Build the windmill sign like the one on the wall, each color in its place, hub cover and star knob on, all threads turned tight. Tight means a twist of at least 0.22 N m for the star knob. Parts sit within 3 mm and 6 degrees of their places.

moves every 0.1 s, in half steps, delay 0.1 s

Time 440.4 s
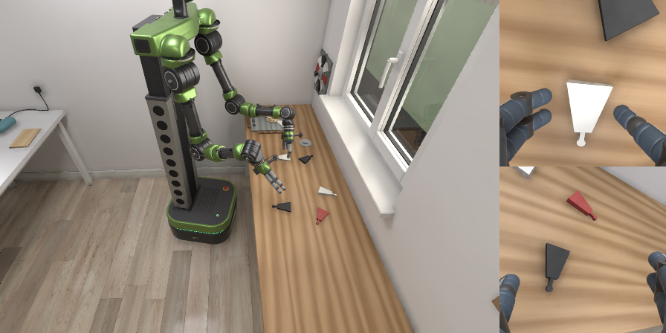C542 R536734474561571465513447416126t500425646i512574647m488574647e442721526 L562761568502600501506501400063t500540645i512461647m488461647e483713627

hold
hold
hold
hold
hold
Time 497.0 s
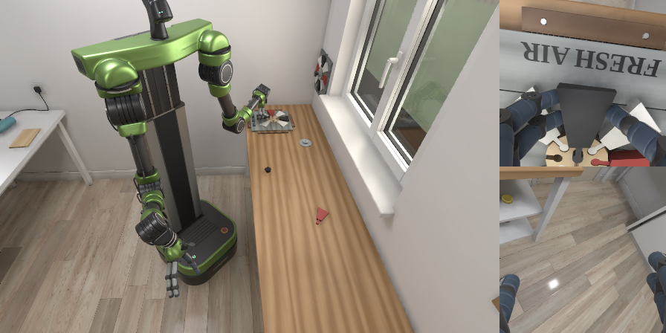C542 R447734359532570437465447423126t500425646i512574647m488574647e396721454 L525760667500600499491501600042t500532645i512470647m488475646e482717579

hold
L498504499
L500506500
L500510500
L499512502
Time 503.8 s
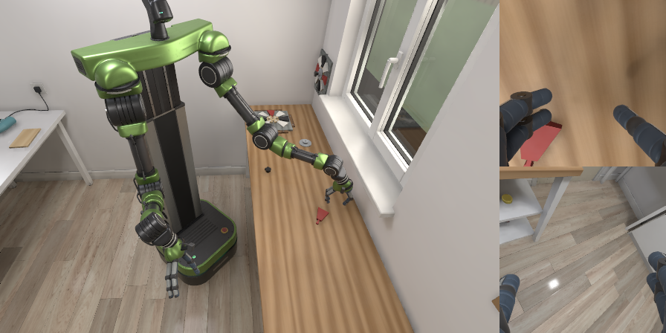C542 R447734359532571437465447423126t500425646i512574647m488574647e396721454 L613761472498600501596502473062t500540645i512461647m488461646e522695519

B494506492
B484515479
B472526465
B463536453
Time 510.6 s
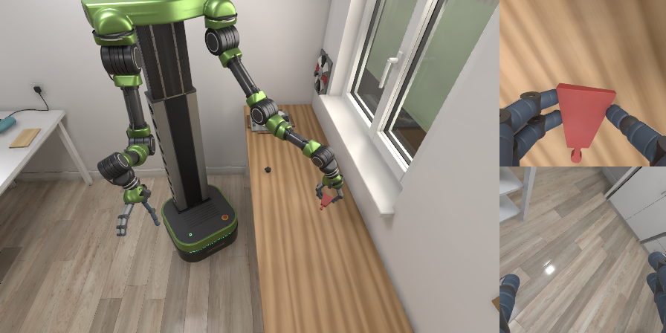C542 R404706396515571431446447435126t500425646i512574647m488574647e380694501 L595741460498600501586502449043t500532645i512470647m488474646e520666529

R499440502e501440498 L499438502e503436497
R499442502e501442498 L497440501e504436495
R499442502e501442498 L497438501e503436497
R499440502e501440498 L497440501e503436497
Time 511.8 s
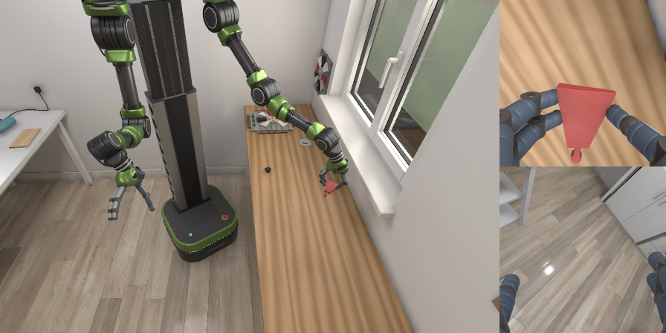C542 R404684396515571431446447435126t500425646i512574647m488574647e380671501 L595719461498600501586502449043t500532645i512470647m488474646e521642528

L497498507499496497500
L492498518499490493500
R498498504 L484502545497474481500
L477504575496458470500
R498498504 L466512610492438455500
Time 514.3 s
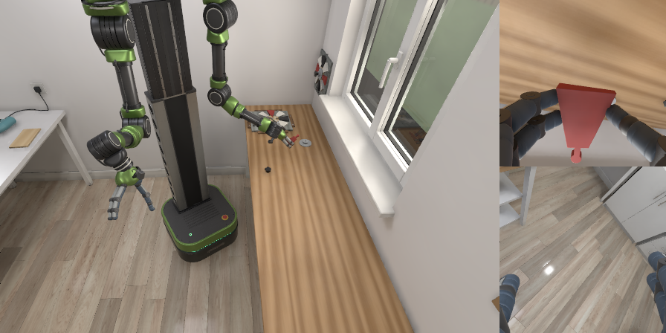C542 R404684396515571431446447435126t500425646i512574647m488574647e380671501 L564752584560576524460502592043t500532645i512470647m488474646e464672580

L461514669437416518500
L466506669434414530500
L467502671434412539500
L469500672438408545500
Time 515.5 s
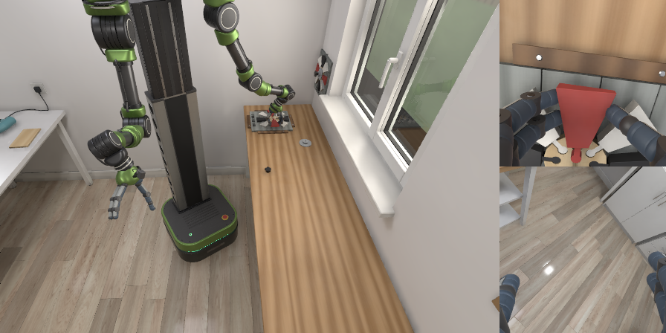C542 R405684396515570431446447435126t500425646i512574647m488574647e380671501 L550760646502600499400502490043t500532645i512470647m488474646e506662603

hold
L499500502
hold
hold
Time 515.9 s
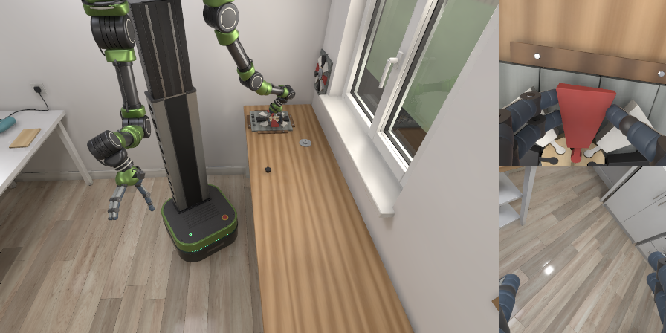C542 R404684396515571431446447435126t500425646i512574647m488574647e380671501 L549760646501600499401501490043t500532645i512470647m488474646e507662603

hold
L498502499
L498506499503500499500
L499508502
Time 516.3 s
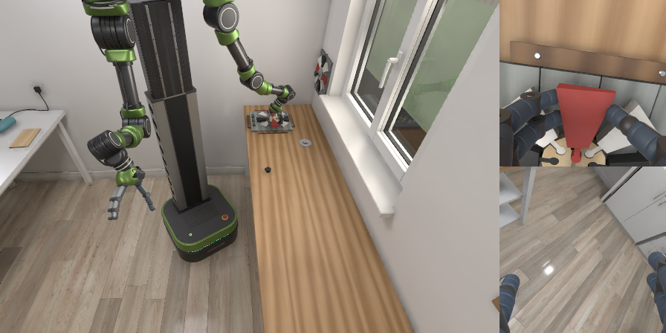C542 R404684396515571431446447435126t500425646i512574647m488574647e380671501 L550761646501600499401501490043t500532645i512470647m488474646e507662604

L499510502
L499508502
L499508502
hold
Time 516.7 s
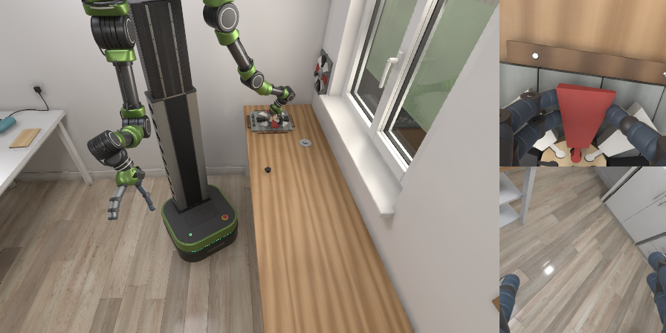C542 R404684396515571431446447435126t500425646i512574647m488574647e380671501 L550762646501600500401501490043t500532645i512470647m488474646e508661604

L502502501
L498502499
hold
hold
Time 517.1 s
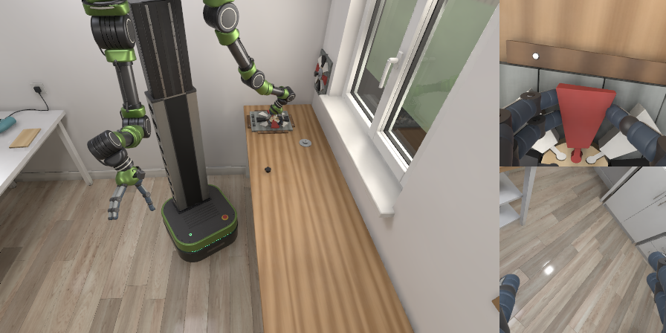C542 R404684396515571431446447435126t500425646i512574647m488574647e380671501 L550763646501600500401501490043t500532645i512470647m488474646e508660605

L496500500t500492499m500507498
L496502500
L497502501
hold
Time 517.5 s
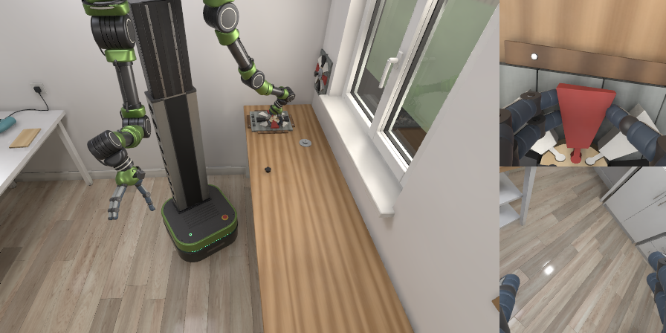C542 R404684396515571431446447435126t500425646i512574647m488574647e380671501 L550764646501600500401501490043t500532645i512470647m488474646e508661605

hold
L497500501
hold
hold
L497502501
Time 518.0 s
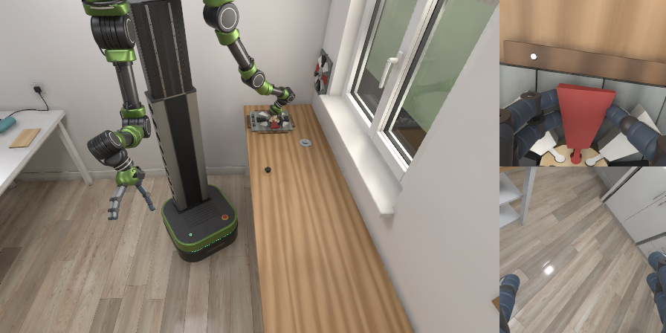C542 R404684396515571431446447435126t500425646i512574647m488574647e380671501 L550764646501600500401501490043t500532645i512470647m488474646e509660605

Lt500494499i500505499m500505499
L499504502t500498500i500502500m500502500
L500504500t500501500i500499500m500499500
Lt500502500i500498500m500498500
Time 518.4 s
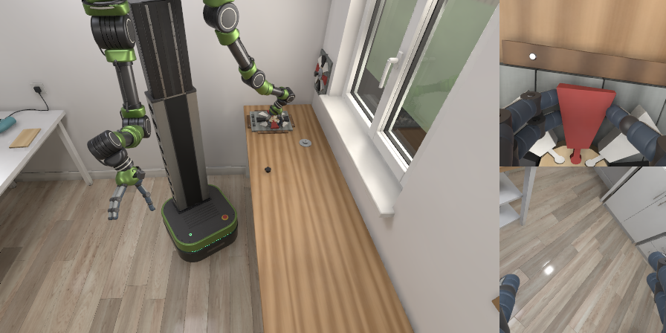C542 R404684396515571431446447435126t500425646i512574647m488574647e380671501 L550764646501600500401501490044t500533645i512470647m488474646e509660605

L498498499t500503500i500497500m500497500
L497486501t500503500i500496500m500497500
L498470499499504497500i500497500m500495500
L503452497500512489500t500501500m500494500
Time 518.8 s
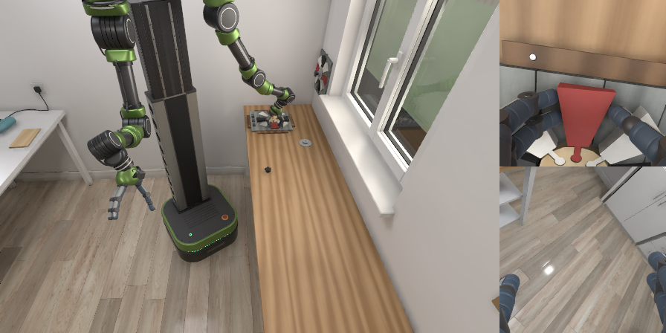C542 R404684396515571431446447435126t500425646i512574647m488574647e380671501 L550764646501600500401501490050t500536645i512467647m488471646e509660605

L510440487502524477500t500498500i500501500m500497500
L525446474508548458500i500502500
L536462459514570440500
L548480447526590428500
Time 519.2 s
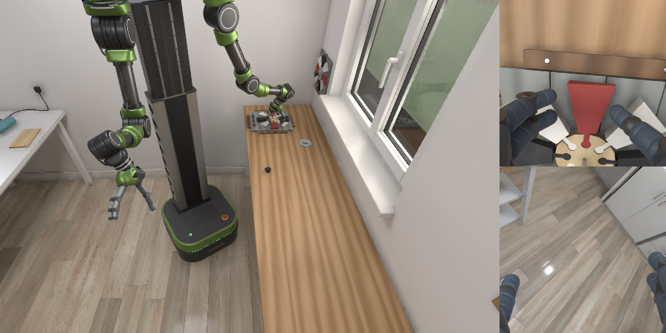C542 R405684396514570431446447435126t500425646i512574647m488574647e380671501 L552757645511599500401511500052t500535645i512466647m488467646e499666598

L557492442539602423500
L563496438551604424500
L567498438562602431500
L571498435568600447500
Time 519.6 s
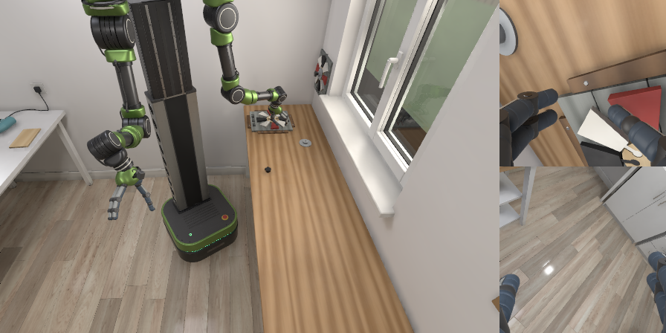C542 R404684396514571431446447435126t500425646i512574647m488574647e380671501 L561755636548588501424541550051t500535645i512467647m488467646e480672582

L573500434575598466500
L577502431576596486500
L579504430576596501500
L579506430571596523500
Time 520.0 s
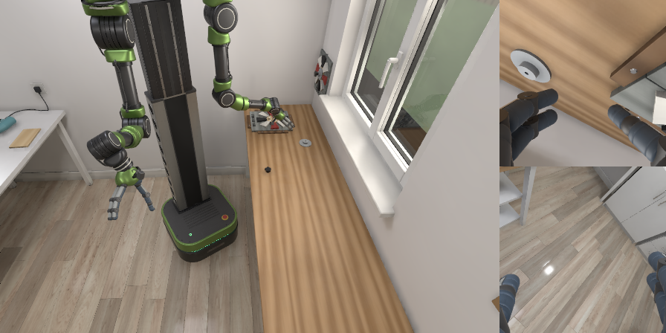C542 R404684396515571431446447435126t500425646i512574647m488574647e380671501 L572754627566575501470525592051t500535645i512467647m488467646e470672577

L578508434565594540500
L575510440559594555500
L573512445550592564500
L570510451540592568500
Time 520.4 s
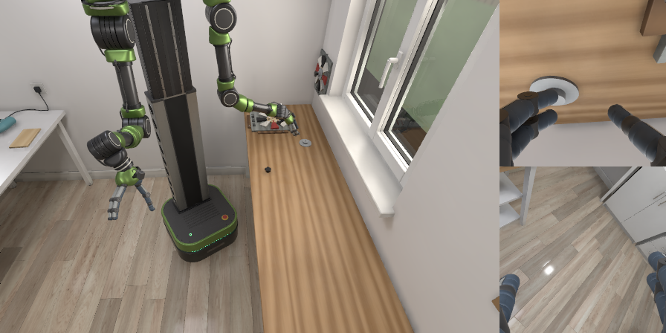C542 R404684396515571431446447435126t500425646i512574647m488574647e380671501 L584756616553585499519489598051t500535645i512467647m488467646e477672579

L567508453531588569500
L557506460520578564500
L546504466511566553500
L530502478504546539500
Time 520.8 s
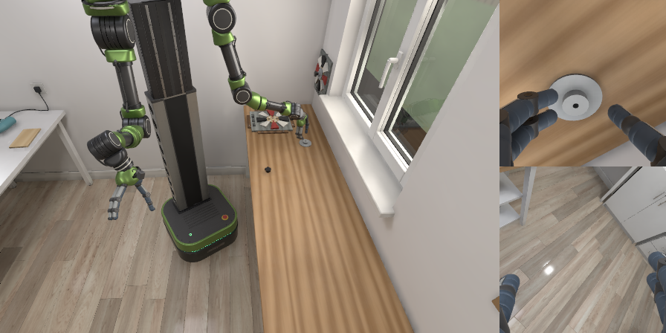C542 R404684396515571431446447435126t500425646i512574647m488574647e380671501 L594758609519598500565488575051t500535645i512467647m488467646e496669582

L516500488502528525500
hold
hold
hold
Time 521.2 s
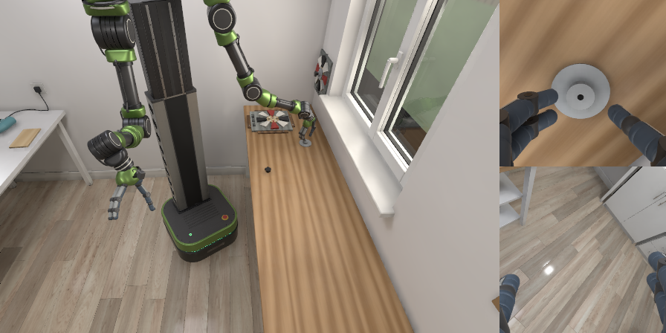C542 R405684396515571431446447435126t500425646i512574647m488574647e380671501 L598759606501600500580499560051t500535645i512467647m488467646e507665583

hold
hold
L497502501
L497506501
L496516500
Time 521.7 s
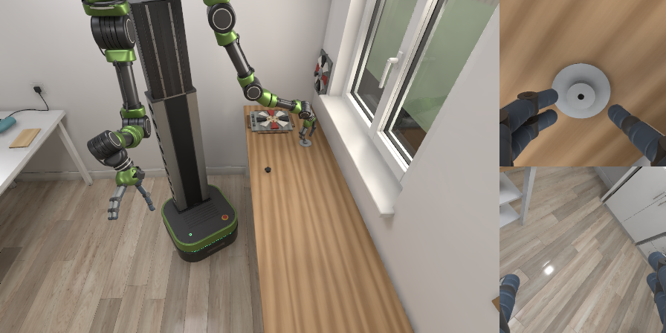C542 R404684396515571431446447435126t500425646i512574647m488574647e380671501 L598759606500600500580500560051t500535645i512467647m488467646e507665583

L497526501
L497534501
L497536501t500496500i500505500m500504500
L497530501t500488500i500512500m500512500
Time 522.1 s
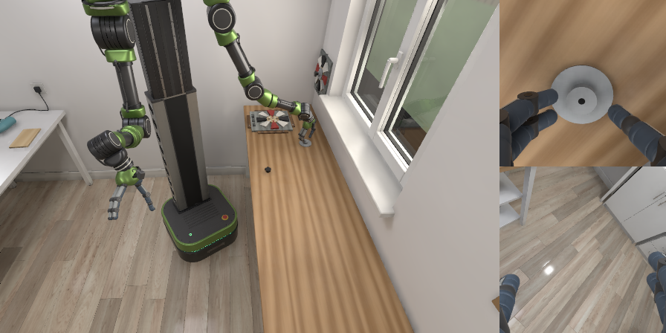C542 R404684396515571431446447435126t500425646i512574647m488574647e380671501 L598762606500600500580500560051t500535645i512467647m488467646e509664583

L497520501t500488500i500513500
L500510500t500499500i500502500m500501500
Lt500495499i500505499m500504500
Lt500492498i500507498m500506499
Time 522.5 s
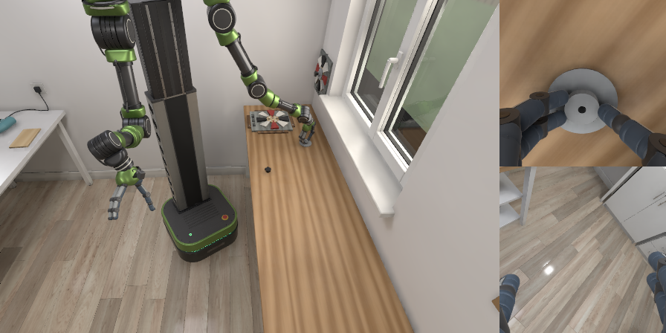C542 R404684396515571431446447435126t500425646i512574647m488574647e380671501 L598767606500600500580500560031t500525646i512477647m488476646e513663584

Lt500490497i500508498m500508498
L497498501i500507498m500507498
Lt500492498
hold
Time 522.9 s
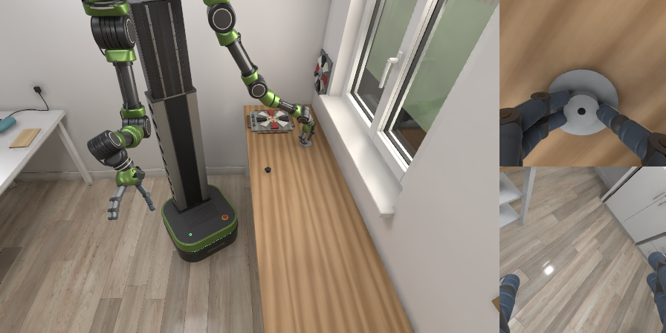C542 R404684396515571431446447435126t500425646i512574647m488574647e380671501 L598767606500600500580500560027t500522645i512479646m488478646e513663584

hold
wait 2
L497490501
L498482499
L498466499
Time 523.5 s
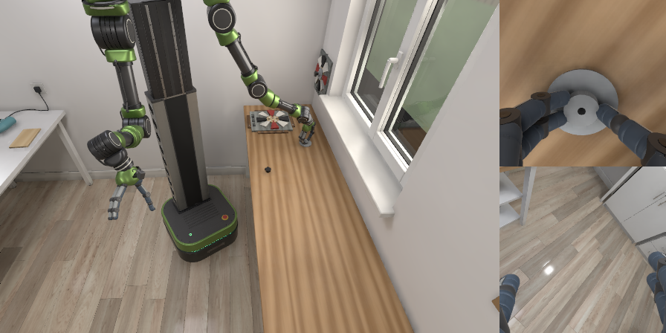C542 R404684396515571431446447435126t500425646i512574647m488574647e380671501 L598767606500600500580500560027t500522645i512479646m488478646e513663584

L496458498
L493460497499496502500
L487468490499486502500
L472470474499466502500
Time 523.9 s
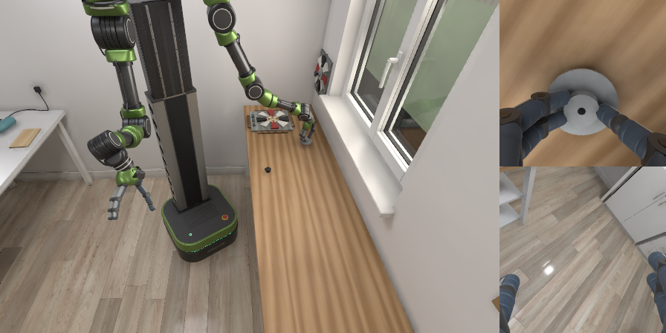C542 R404684396515571431446447435126t500425646i512574647m488574647e380671501 L598762606500600500580500560027t500522645i512479646m488478646e508665583

L455464458500444500500
L440452444500426500500
L434440437500418500500
L441438445502428501500
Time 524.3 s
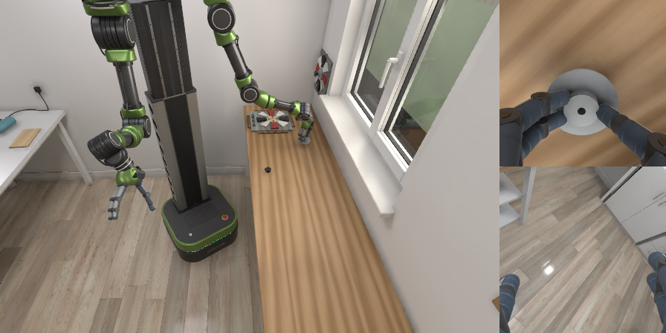C542 R404684396514571431446447435126t500425646i512574647m488574647e380671501 L594758601499600500568501573027t500522645i512479646m488478646e502667580

L453446457502444501500
L472464474502464501500
L484480486
hold
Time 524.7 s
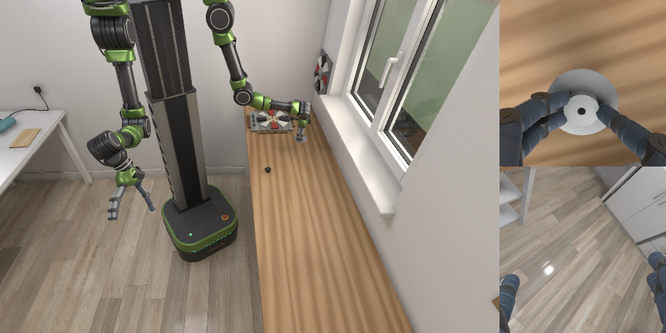C542 R404684396515571431446447435126t500425646i512574647m488574647e380671501 L584748593500600500535500594027t500522645i512479646m488478646e495669577

hold
hold
hold
B499500504
B498501515
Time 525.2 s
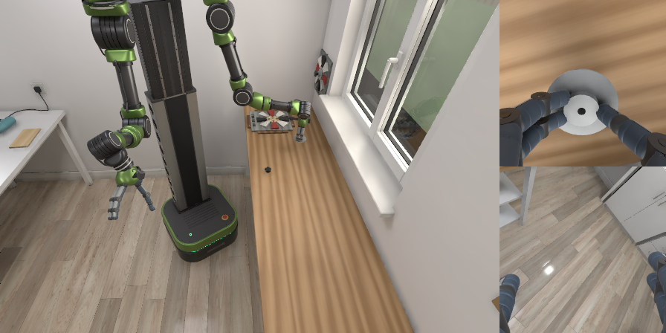C542 R404684396515571431446447435126t500425646i512574647m488574647e380671501 L584747592499600500532500595027t500522645i512479646m488478646e495669577

B496502531
B493503547
B491504560
L500500504 B489505569
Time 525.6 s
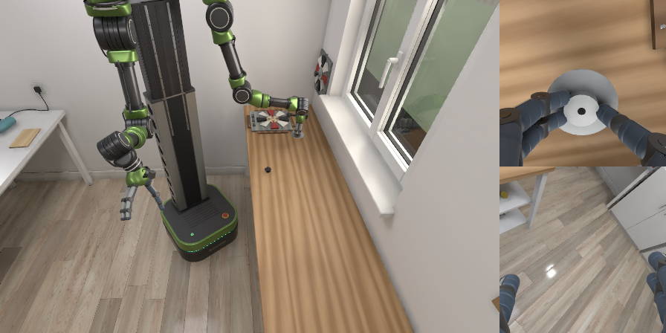C542 R414684396519571432450447432126t500425646i512574647m488574647e384671500 L582747602499600501526500597027t500522645i512479646m488478646e494669585

B489505574
B489504575
B490504571
B491504562
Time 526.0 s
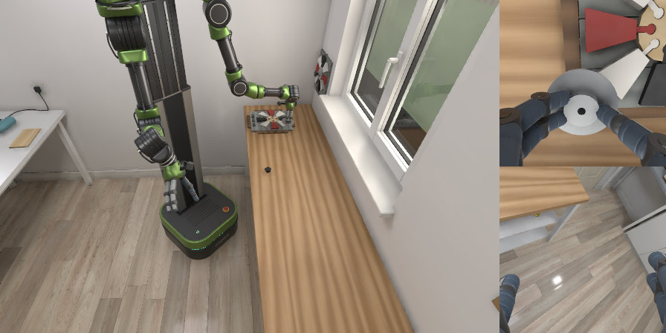C542 R450684406533570437466447422126t500425646i512574647m488574647e397671500 L568748644499600500504500600027t500522645i512479646m488478646e487669605

B493503550
B495502535
B497501518
hold
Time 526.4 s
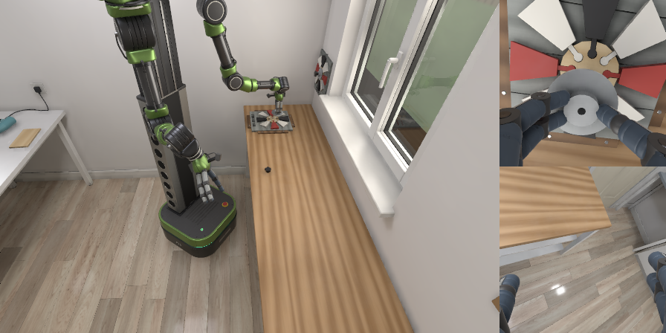C542 R472684417542570443478447418126t500425646i512574647m488574647e406671502 L554748670499600500489500599027t500522645i512479646m488478646e480669619

hold
hold
hold
hold
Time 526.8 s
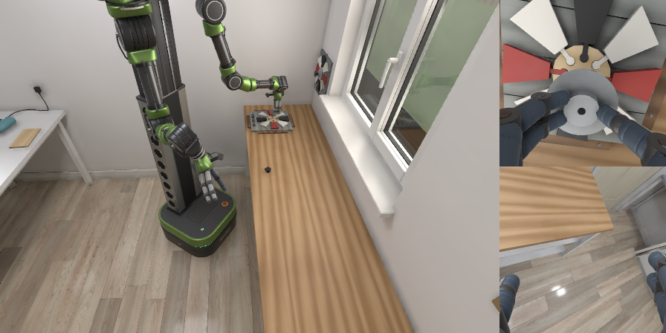C542 R474684417543571443479447418126t500425646i512574647m488574647e407671502 L553747671499600500488500599027t500522645i512479646m488478646e479669619

L494500502
L489502499
L480510496
L474518494499500498500
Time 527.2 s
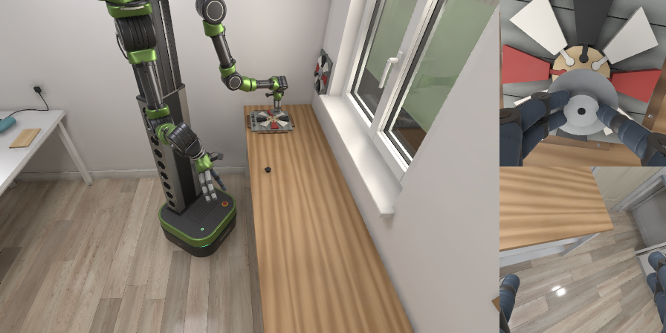C542 R474684417543570443479447418126t500425646i512574647m488574647e407671502 L553748671499600500488500599027t500522645i512479646m488478646e479669619

L474526494
L478530495
L485526497
L493518501
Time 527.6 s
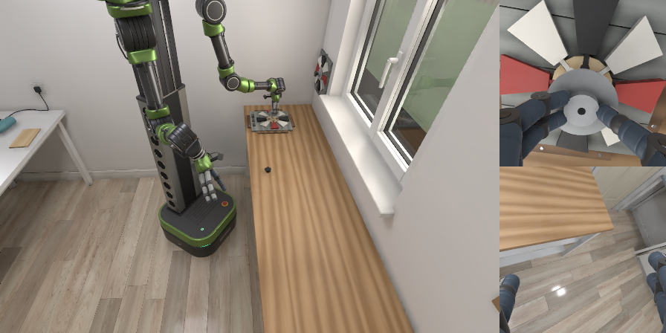C542 R474684417543571443479447418126t500425646i512574647m488574647e407671502 L549751670500600500489500599027t500522645i512479646m488478646e476670618

L496514501
L498516501
L497516500
L500512500
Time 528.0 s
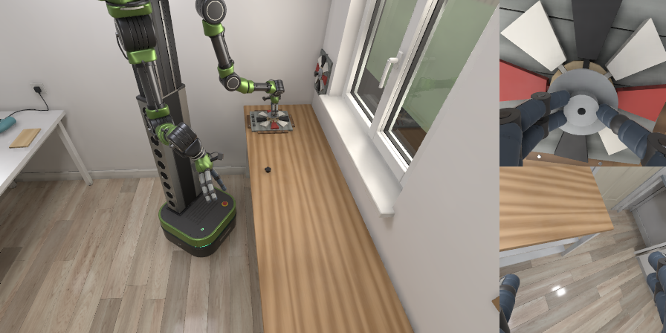C542 R474684417543571443479447418126t500425646i512574647m488574647e407671502 L548754670500600499488501599027t500522645i512479646m488478646e476670619

hold
hold
L497500500
hold
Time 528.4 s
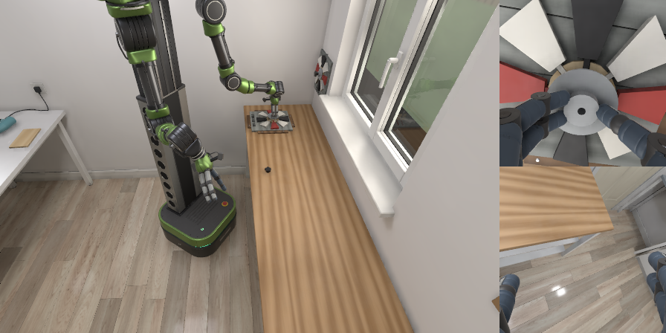C542 R474684417543571443479447418126t500425646i512574647m488574647e407671502 L548756670500600500488500599027t500522645i512479646m488478646e477670619

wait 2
L497504500
L497508500
L498518501
L498524501
L498524501
